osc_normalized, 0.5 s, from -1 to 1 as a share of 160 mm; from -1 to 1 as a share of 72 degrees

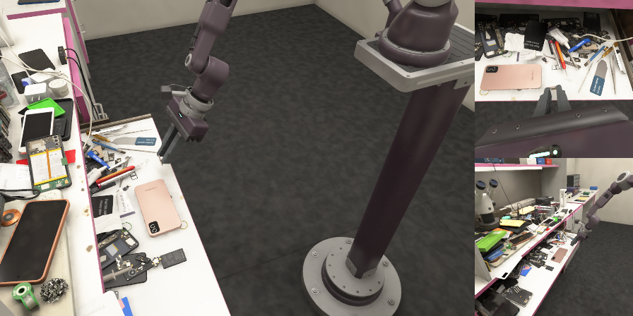R 571 -220 681, 54 -5 -84, 18 -97 17, 14. Camera 660 467 1310, -28 -67 -69, -93 38 0

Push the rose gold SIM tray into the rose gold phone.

[-0.013, 0.247, 0.073, -0.392, 0.096, 0.388, 0.83]
